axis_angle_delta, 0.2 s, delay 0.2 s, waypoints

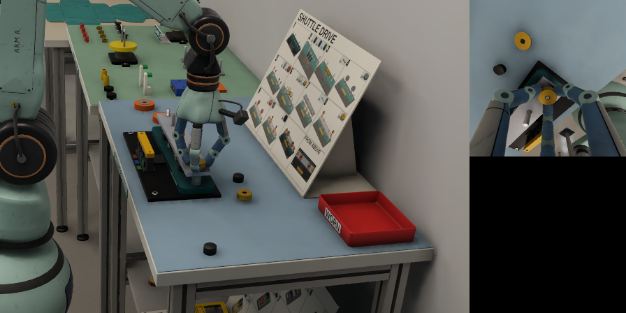R 279 -18 69, 0 0 -100, -99 -14 0, 24, tips 0 -20 146, 17 10 146, -17 10 146. Base. Camera -56 -1230 639, 29 87 -40, 96 -29 8

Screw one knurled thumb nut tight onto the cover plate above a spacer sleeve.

position: 0.0 0.0 0.1; rotation: 0.00 0.00 1.00 24.9; gripper: 3.1; thumb: 0.0 -0.3 0.0; index: 0.3 0.1 0.0; middle: -0.2 0.2 0.0
base: 0.0 0.0 0.0
